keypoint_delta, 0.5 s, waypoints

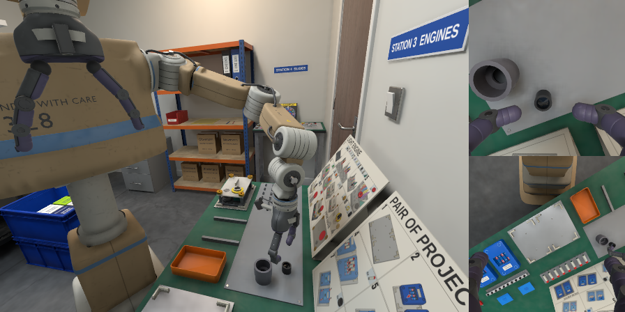R -227 59 318, 0 100 0, 75 0 66, 126, tips 0 -74 146, 0 74 147. L 103 448 450, -1 100 0, 60 0 80, 51, tips 0 34 132, 0 -34 133. Base. Camera 1287, -2 34 94, 100 7 0

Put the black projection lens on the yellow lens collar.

R500500501500500499500500499 L504527489505500503500501495t500501500i500499500 B500500500
